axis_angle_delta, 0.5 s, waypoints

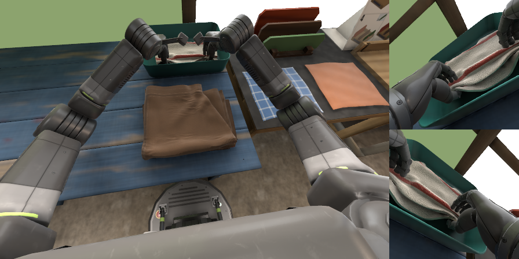R 696 -150 814, 21 8 -97, 97 6 22, 29, tips 15 24 124, 21 68 125, 4 69 125, -13 69 122, -28 71 109. L 694 29 814, 21 -9 -97, -98 3 -22, 29, tips 15 -25 124, 21 -69 126, 4 -69 125, -13 -69 121, -28 -71 109. Base. Head -8 52. Camera 174 -11 1200, 42 -8 -90, -13 -99 3

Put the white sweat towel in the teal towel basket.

right position: 0.1 0.0 1.6; rotation: -0.01 1.00 0.01 2.9; gripper: 3.1; thumb: 0.0 -0.1 0.0; index: 0.0 0.2 0.0; middle: 0.0 0.0 -0.1; ring: 0.0 0.1 0.0; little: 0.0 0.1 0.0
left position: 0.1 0.0 1.5; rotation: -0.04 1.00 -0.02 2.7; gripper: 3.1; thumb: 0.0 0.2 0.0; index: 0.0 -0.1 0.0; middle: 0.0 -0.1 0.0; ring: 0.0 -0.1 0.0; little: 0.0 0.0 0.0
head: -0.1 0.0
